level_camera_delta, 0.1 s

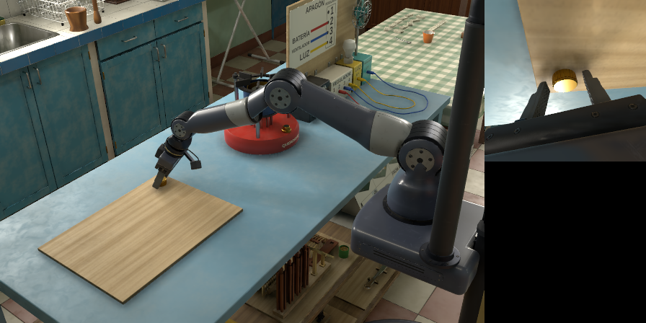R -288 942 1484, -44 89 14, -30 0 -96, 55. Base. Camera 970, -2 51 86, 100 4 0

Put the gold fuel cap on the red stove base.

R500500500500500500463 B500500500
